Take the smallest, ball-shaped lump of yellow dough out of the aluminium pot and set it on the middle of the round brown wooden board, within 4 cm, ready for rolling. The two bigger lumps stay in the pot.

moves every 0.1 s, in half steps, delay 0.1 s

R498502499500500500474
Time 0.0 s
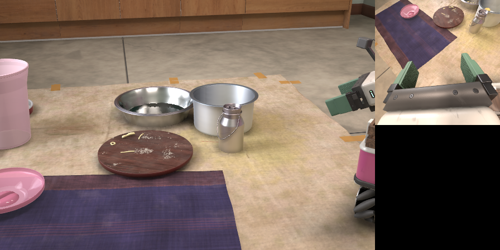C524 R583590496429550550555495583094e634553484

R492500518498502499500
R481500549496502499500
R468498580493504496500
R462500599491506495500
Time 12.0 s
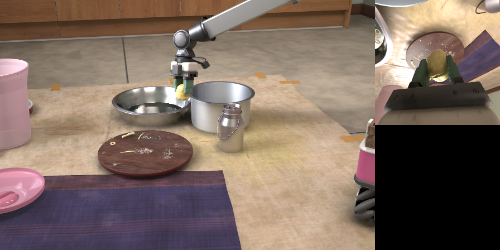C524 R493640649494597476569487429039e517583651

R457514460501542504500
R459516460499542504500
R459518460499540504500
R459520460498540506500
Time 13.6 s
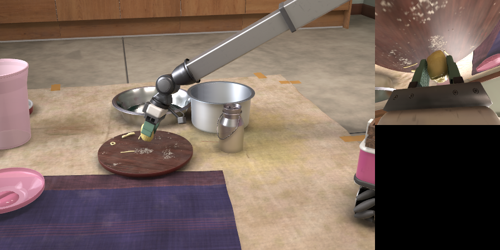C524 R462669618460591492475480405039e502612617

R501538498
R500516500
hold
R500504500
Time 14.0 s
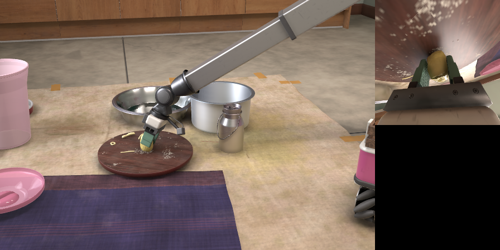C524 R461677618460591492474480406039e501620616

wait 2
R500504500500500500540
R500504500500500500540
R500504500500500500540
R498502499500500500529
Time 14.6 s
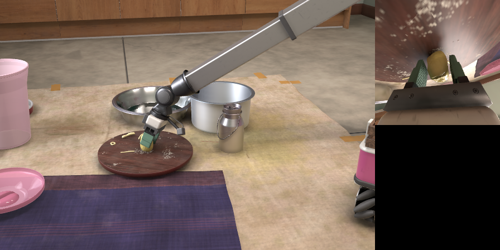C524 R461677618460591491474480406065e501620616

hold
hold
hold
hold
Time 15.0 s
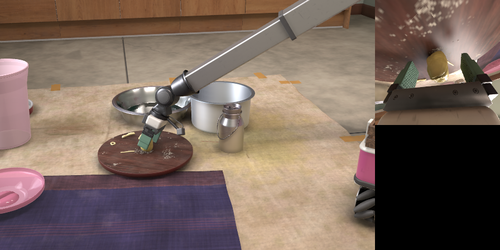C524 R461677617460591491474480406094e501620616

R504490501
R508466503
R516440503
R520422505
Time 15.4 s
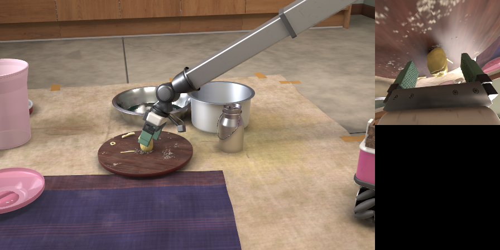C524 R462672618460591491474480406094e502618616

R526414505
R528412505
R528416505
R525426507
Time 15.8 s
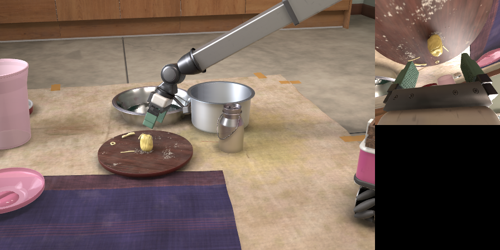C524 R467655619460591491474480406094e507602617

R520450505
R509476503
hold
hold
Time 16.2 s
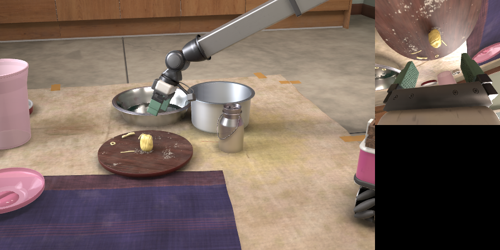C524 R471646619460591491474480406094e511591618

hold
hold
hold
hold
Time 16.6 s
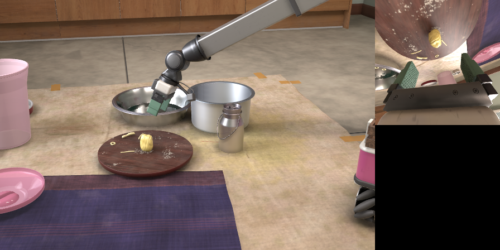C524 R470646619460591491474480406094e511591618

hold
hold
hold
hold
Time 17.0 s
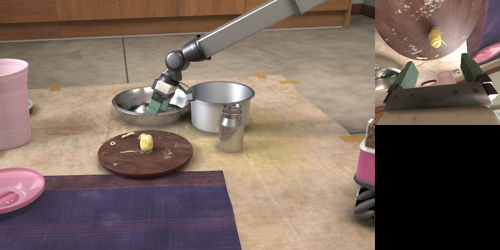C524 R471646619460591491474480406094e511591618

done
